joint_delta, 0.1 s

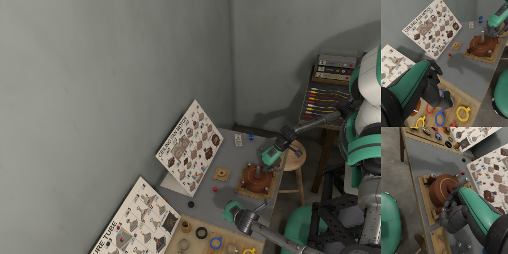R joints 7 29 -42 111 25 -63 2, 349 -40 53, -8 -5 -100, 71 70 -9, 3, tips 18 33 106, 18 58 107, 6 43 69, -10 41 61, -22 40 55. L joints 73 88 -95 110 107 -36 -25, 400 319 188, -11 -14 -98, -82 58 1, 31, tips 16 -15 107, 16 -78 108, 6 -44 75, -10 -40 66, -22 -39 59. Torso joints 359. Base. Camera 238 836 1235, 37 -62 -70, -91 -39 -13

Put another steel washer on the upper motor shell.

R500500500499500500500501t500499500i500501500m500500500r500500500l500500500 L500500500500500500500501t500500501i500500501m499500500r500500500l500500500 B500500500
